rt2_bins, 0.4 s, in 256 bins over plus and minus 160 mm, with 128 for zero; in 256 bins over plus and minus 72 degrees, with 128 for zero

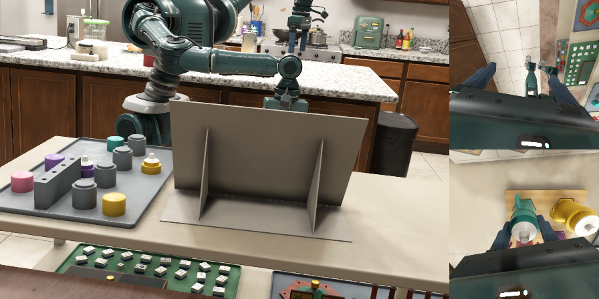R 576 -326 116, 0 -1 -100, -84 -55 0, 53. L 372 282 310, 0 0 -100, 0 -100 0, 110. Base. Camera 1040 -1583 494, -43 85 -29, 88 47 8

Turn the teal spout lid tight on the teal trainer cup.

0 128 128 128 128 128 110 155 128 128 128 128 128 128 0 128 128 128
